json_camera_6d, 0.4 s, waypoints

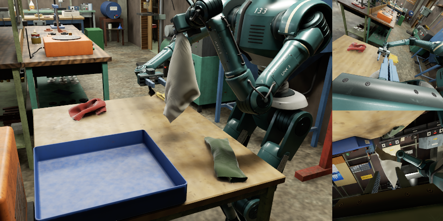R -31 -111 1276, 40 34 -85, 91 -14 38, 44. L 41 -270 1019, -36 7 93, 88 -30 37, 2. Base. Camera 518, 2 -93 -37
{"right": {"position": [-0.031, -0.111, 1.276], "rotation": [-0.006, 0.931, 0.366, 0.915, -0.143, 0.378], "gripper": 0.044}, "left": {"position": [0.041, -0.270, 1.019], "rotation": [-0.305, -0.951, -0.049, 0.881, -0.301, 0.365], "gripper": 0.002}, "base": [0.000, 0.000, 0.000]}

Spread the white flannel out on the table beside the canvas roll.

{"right": {"position": [-0.031, -0.111, 1.276], "rotation": [-0.006, 0.931, 0.366, 0.915, -0.143, 0.378], "gripper": 0.044}, "left": {"position": [0.041, -0.269, 1.019], "rotation": [-0.304, -0.951, -0.049, 0.881, -0.301, 0.365], "gripper": 0.004}, "base": [0.000, 0.000, 0.000]}
